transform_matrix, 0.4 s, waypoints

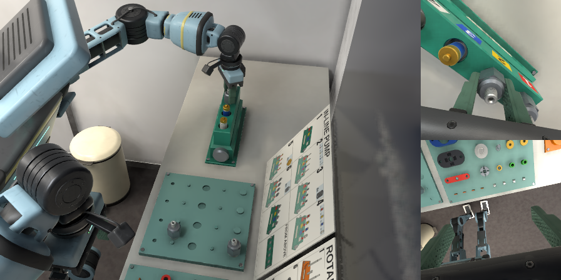R 423 -280 378, 0 0 -100, 0 -100 0, 110. L 546 509 127, -1 0 -100, -45 89 0, 33. Base. Camera 675 -589 982, -13 71 -69, 99 17 -1
right matrix: 1.000 -0.002 0.001 0.423 -0.002 -1.000 -0.004 -0.280 0.001 0.004 -1.000 0.378; gripper: 0.110
left matrix: -0.891 -0.453 -0.007 0.546 -0.453 0.891 -0.003 0.509 0.007 0.001 -1.000 0.127; gripper: 0.033
base: 0.000 0.000 0.000

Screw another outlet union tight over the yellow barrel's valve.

left matrix: -0.907 -0.422 -0.007 0.545 -0.422 0.907 -0.002 0.509 0.007 0.001 -1.000 0.127; gripper: 0.045
